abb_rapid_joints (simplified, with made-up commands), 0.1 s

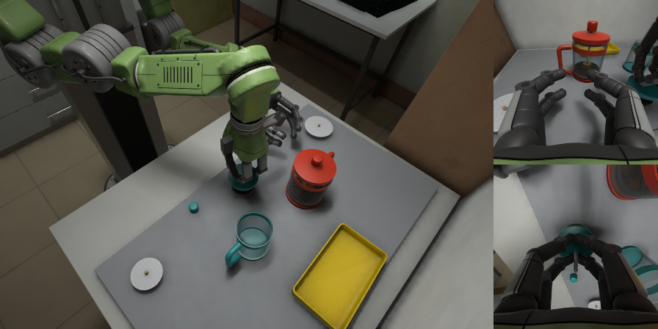R joints -22 25 68 15 52 -137 85, 583 1 78, 0 0 -100, 98 -19 0, 0, tips 19 -8 146, 18 5 147, -18 5 146, -18 -8 146. L joints 1 -43 56 92 35 -36 74, 581 152 85, 95 -21 -24, -21 -98 0, 30, tips 18 23 147, 18 -23 147, -18 -23 147, -18 23 147. Torso joints 695. Base. Camera 825 -265 600, -39 44 -81, 71 70 4
T_ROB_R: MoveAbsJ [-21.7,24.7,67.9,14.9,51.8,-137.4,84.8], v10, fine, tool0;
T_ROB_R: g_MoveTo 0.0;
T_ROB_R: Set_thumb [18.9,-7.7,146.2];
T_ROB_R: Set_index [18.4,5.4,146.5];
T_ROB_R: Set_middle [-18.4,4.6,145.8];
T_ROB_R: Set_ring [-18.4,-8.3,145.7];
T_ROB_L: MoveAbsJ [1.3,-43.2,55.8,92.1,35.5,-36.4,73.6], v10, fine, tool0;
T_ROB_L: g_MoveTo 29.7;
T_ROB_L: Set_thumb [18.4,23.2,146.6];
T_ROB_L: Set_index [18.4,-22.6,146.7];
T_ROB_L: Set_middle [-18.4,-23.4,146.9];
T_ROB_L: Set_ring [-18.4,22.8,147.0];
Set_torso [695.5];
Set_base [0.0,0.0,0.0];

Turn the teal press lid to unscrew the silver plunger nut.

T_ROB_R: MoveAbsJ [-21.6,25.1,67.9,14.5,52.0,-137.5,113.6], v20, fine, tool0;
T_ROB_R: g_MoveTo 0.3;
T_ROB_R: Set_thumb [18.9,-5.4,145.1];
T_ROB_R: Set_index [18.4,1.8,145.1];
T_ROB_R: Set_middle [-18.4,0.5,144.1];
T_ROB_R: Set_ring [-18.4,-5.3,144.7];
T_ROB_L: Set_thumb [18.4,23.0,146.9];
T_ROB_L: Set_index [18.4,-22.9,146.8];
T_ROB_L: Set_middle [-18.4,-23.4,147.2];
T_ROB_L: Set_ring [-18.4,23.5,146.6];
Set_base [0.1,0.0,0.0];
